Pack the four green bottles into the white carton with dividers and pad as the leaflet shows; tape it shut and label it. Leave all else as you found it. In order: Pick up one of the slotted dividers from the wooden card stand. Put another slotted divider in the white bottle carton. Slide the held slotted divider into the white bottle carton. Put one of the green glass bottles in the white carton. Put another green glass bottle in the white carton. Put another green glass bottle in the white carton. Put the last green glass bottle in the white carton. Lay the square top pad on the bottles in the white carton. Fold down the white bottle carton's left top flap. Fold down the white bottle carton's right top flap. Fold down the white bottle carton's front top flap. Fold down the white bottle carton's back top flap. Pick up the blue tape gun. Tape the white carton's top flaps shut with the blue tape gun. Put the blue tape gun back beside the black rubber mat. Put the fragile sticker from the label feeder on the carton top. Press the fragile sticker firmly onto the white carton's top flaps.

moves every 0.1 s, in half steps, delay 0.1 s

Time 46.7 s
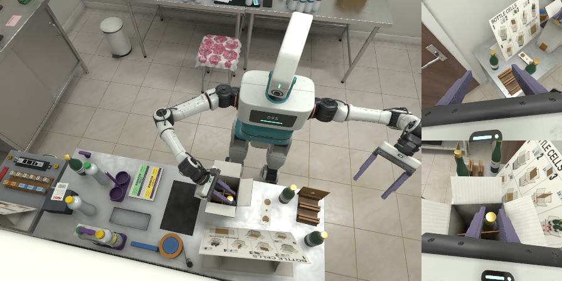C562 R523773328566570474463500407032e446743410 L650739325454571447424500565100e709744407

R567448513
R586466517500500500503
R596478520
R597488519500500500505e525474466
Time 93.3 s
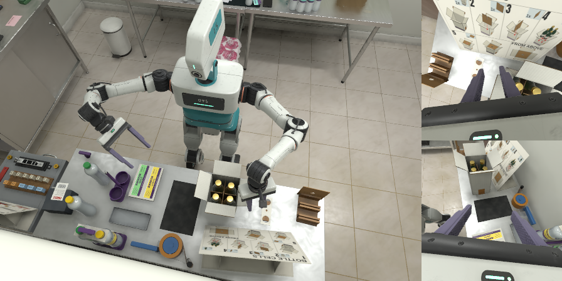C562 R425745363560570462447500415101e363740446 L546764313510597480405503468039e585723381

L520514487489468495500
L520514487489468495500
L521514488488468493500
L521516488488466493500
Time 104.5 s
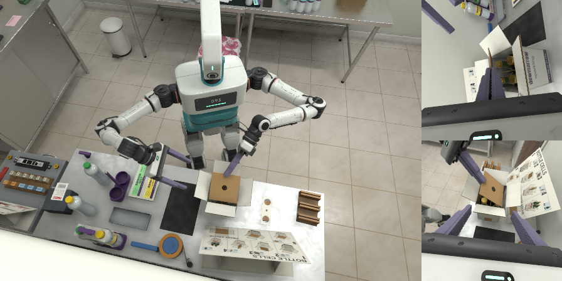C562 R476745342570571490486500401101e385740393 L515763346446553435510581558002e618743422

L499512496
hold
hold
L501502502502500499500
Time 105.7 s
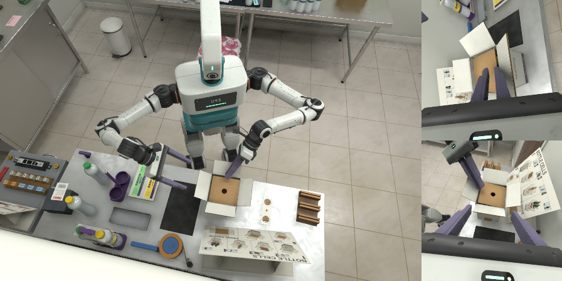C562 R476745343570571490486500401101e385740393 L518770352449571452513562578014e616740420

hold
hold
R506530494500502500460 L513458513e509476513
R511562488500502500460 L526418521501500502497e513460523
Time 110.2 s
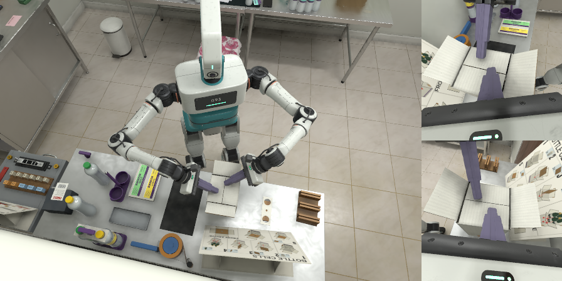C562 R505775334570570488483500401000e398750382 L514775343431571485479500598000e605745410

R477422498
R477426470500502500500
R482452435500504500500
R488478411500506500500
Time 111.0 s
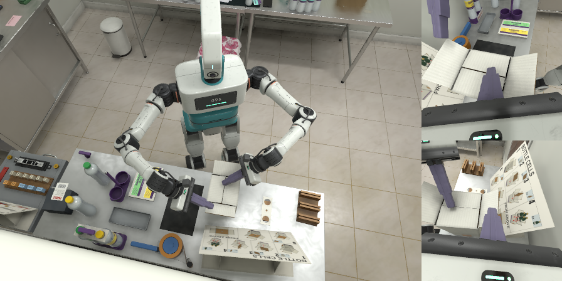C562 R500761308569571484477501403000e414742373 L513775343431571485478500598000e605745410

R499556477
R501546509
R503520529
R505496540e466498514 Le497502499
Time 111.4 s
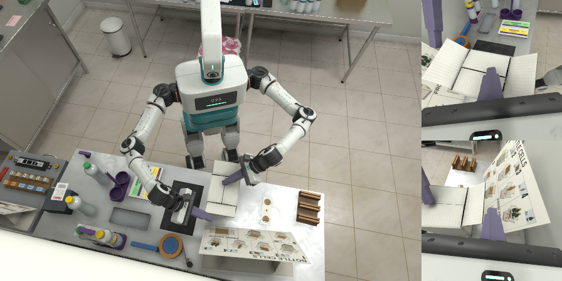C562 R500770305568571483475501403000e411747374 L513775343431571485479500598000e605745410

R508484550 L494502499
R511490563
R511502567
R511506563
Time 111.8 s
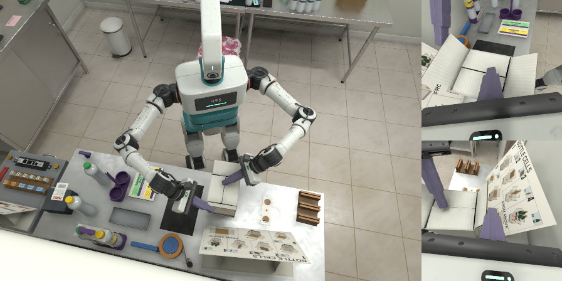C562 R502766315568571482475500403000e405745377 L513775343431571485479500598000e605745410

R510508558
R509520552
R507528546
R507534536 L494502499498500501500
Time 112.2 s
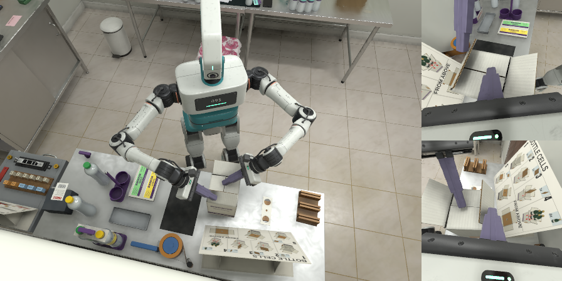C562 R504769326568571481474499403000e399747381 L513775343431571485479499598000e605745410

R504534524
R502522511 L500500500
R501510504
hold
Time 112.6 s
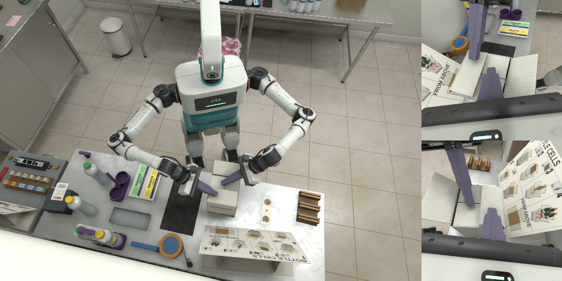C562 R505774331569570482475500403000e398749382 L512775343431571485479500598000e605745410

hold
L513458501
L524420508
L531424532500498500500
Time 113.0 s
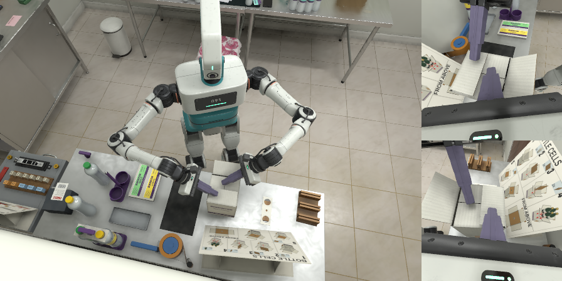C562 R505774331569570482475500403000e398749381 L514769344431570485479500598000e606741411

L534452557
L535478577500496500500
L535498587500496500500
L533512589502496499500
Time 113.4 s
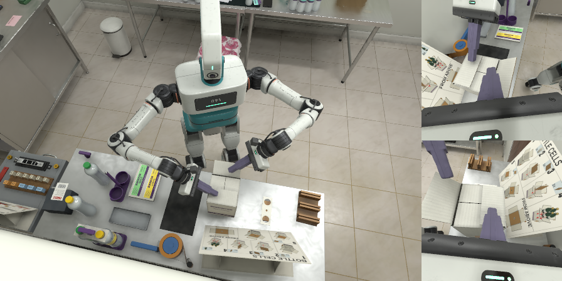C562 R505774331569570483475500403000e398749381 L522760358431571482476501597000e618740423

L530524581503496501500e550510567
L518542548e531512546
L505558511e511520517
L497544481e497520492
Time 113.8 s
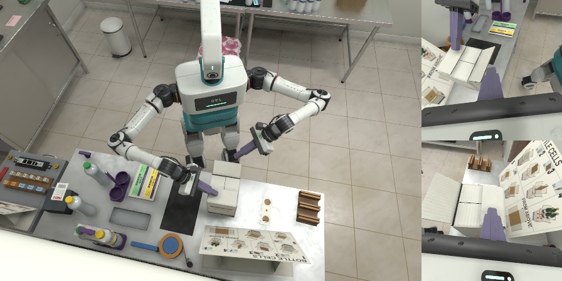C562 R505774331569570482475500403000e398749381 L527767371432570481473500596000e626743433

L494516466
L494492458
L493482454
L491482448
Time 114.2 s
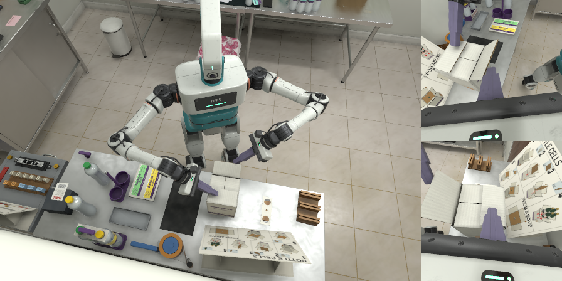C562 R505774331569571482475500403000e398749381 L526769364431570482474500597000e621743427

L489488445
L490496442
L490506442
L490520446
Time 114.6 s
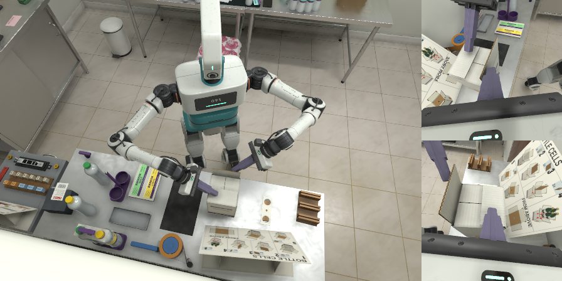C562 R505774331569571482475500403000e398749381 L524767352431571482474499597000e614742418

L491528455
L493532468
L495532479497498499500
L498522487
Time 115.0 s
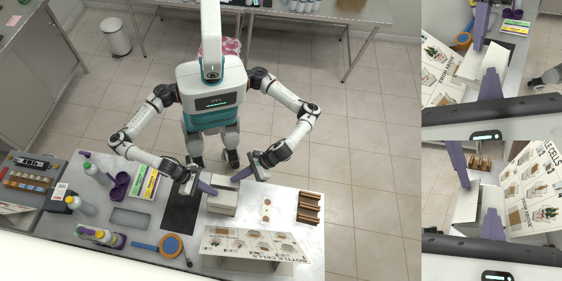C562 R505774331569571482475500403000e398749381 L522772344432571483474499597000e611745415

hold
hold
L500506500
R498498497 L501500502
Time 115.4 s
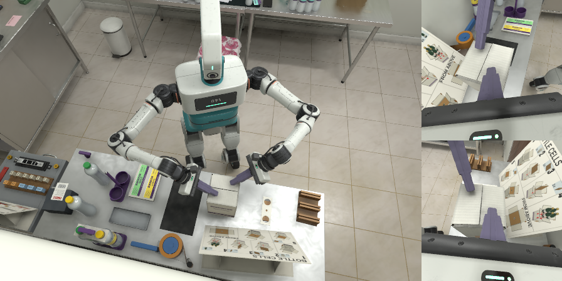C562 R505774331569570482475500403000e398749381 L522774343432571481474500596000e611745415

R490470500 L509472503
R482438502498500501513 L518440505500500500519
R481422503 L521422505
R483420504500500500540 L516422506500500500540
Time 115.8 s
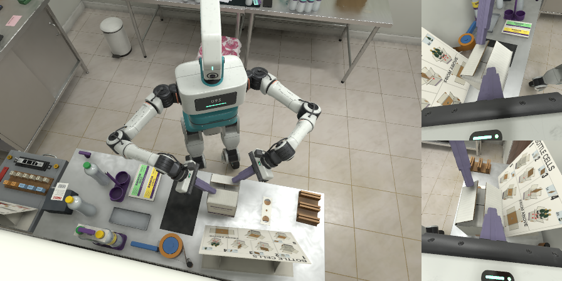C562 R502763331568571482475499403000e398745382 L525763344432571481474500596000e611741415

R491422501500500500540e511462495 L508422504500500500540
R497426499500500500540e514458495 L503426501500500500540
R501454502500500500536e511476495 L500454500500500500540
R500486500 L500486500500500500540
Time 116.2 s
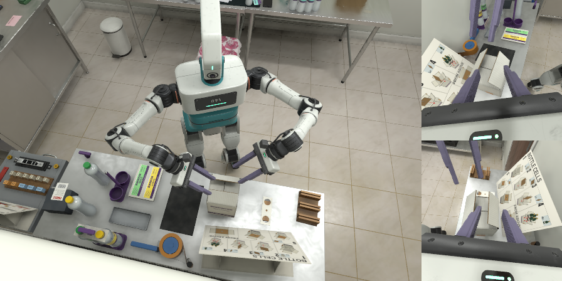C562 R500748332568571482475500403070e400738381 L527748344432571481473500596080e609733414

hold
hold
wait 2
B500500503
B500500513
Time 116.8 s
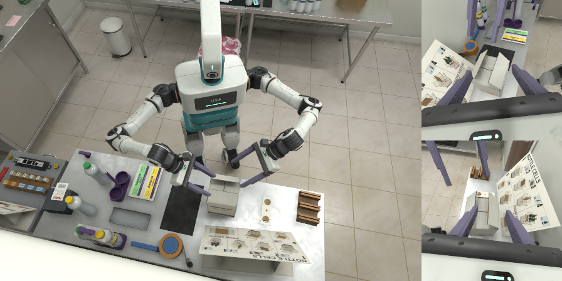C562 R500748332568571482475500403070e401738380 L527748344432571481474500596100e609733415

B500500527
R506500501 L503500501 B500500541
L504500502 B500500553
B500500561
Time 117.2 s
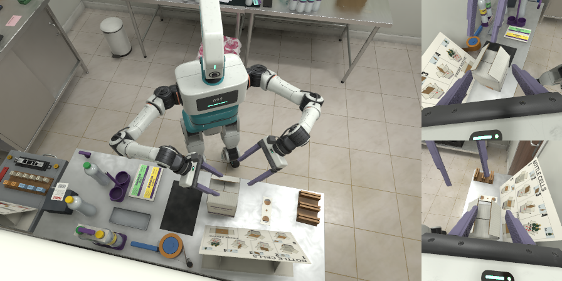C562 R514748333570571489485500401070e412738369 L539748348434571475464500593100e615733429

B500500567
B500500570
R501500502 B500500570
B500500567
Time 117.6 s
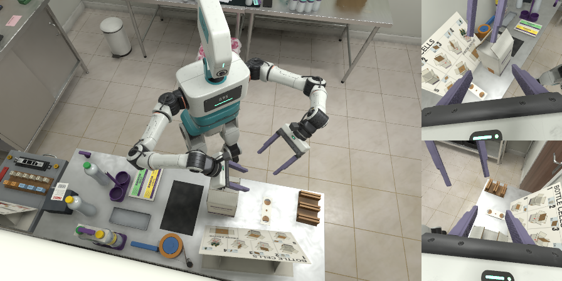C562 R543748339571571504506500400070e436738353 L564748359441570461445500584100e621733455

R500500500 L500500500 B500500560
B500500551
B500500540
B500500527
